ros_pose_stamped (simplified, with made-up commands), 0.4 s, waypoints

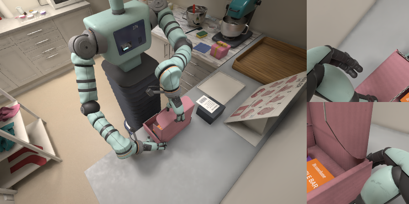R 474 -197 940, -28 63 -73, 90 44 3, 81, tips 13 -11 103, 18 89 104, 3 89 105. L 500 -117 1148, -27 1 -96, -96 3 27, 44, tips 13 -11 105, 18 -68 105, 3 -68 105. Base. Camera 721 -366 1676, -50 35 -79, 65 76 -7
right_pose: {position: {x: 0.4736, y: -0.1973, z: 0.9397}, orientation: {x: -0.488, y: -0.791, z: -0.208, w: 0.304}}
right_gripper: {position: 0.0806}
right_thumb: {thumb_x: 0.0129, thumb_y: -0.0105, thumb_z: 0.1031}
right_index: {index_x: 0.0181, index_y: 0.0888, index_z: 0.1042}
right_middle: {middle_x: 0.0030, middle_y: 0.0890, middle_z: 0.1048}
left_pose: {position: {x: 0.4996, y: -0.1171, z: 1.1483}, orientation: {x: 0.690, y: -0.711, z: -0.098, w: 0.097}}
left_gripper: {position: 0.0437}
left_thumb: {thumb_x: 0.0130, thumb_y: -0.0113, thumb_z: 0.1048}
left_index: {index_x: 0.0177, index_y: -0.0677, index_z: 0.1053}
left_middle: {middle_x: 0.0034, middle_y: -0.0676, middle_z: 0.1054}
base: {forward: 0.0000, left: 0.0000, turn_left: 0.000}

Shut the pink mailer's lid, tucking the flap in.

right_pose: {position: {x: 0.4734, y: -0.1974, z: 0.9397}, orientation: {x: -0.488, y: -0.791, z: -0.208, w: 0.304}}
right_thumb: {thumb_x: 0.0130, thumb_y: -0.0099, thumb_z: 0.1031}
right_index: {index_x: 0.0185, index_y: 0.0879, index_z: 0.1041}
right_middle: {middle_x: 0.0030, middle_y: 0.0892, middle_z: 0.1048}
left_pose: {position: {x: 0.4965, y: -0.1171, z: 1.1270}, orientation: {x: 0.688, y: -0.708, z: -0.112, w: 0.110}}
left_gripper: {position: 0.0366}
left_thumb: {thumb_x: 0.0130, thumb_y: -0.0158, thumb_z: 0.1048}
left_index: {index_x: 0.0177, index_y: -0.0637, index_z: 0.1053}
left_middle: {middle_x: 0.0034, middle_y: -0.0636, middle_z: 0.1054}
base: {forward: -0.0001, left: 0.0000, turn_left: 0.000}
